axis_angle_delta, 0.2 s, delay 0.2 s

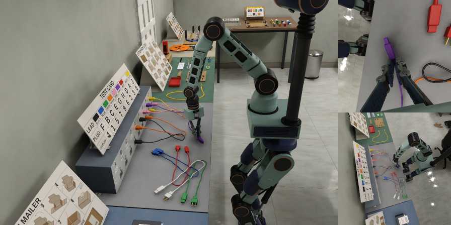R 372 -34 26, -9 1 -100, 85 51 -7, 7. Base. Camera 260 1380 968, 16 -86 -48, -99 -15 -7

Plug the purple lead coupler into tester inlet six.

position: 2.6 -1.6 1.6; rotation: 0.04 -0.18 -0.98 21.0; gripper: 0.0
base: 0.0 0.0 0.0
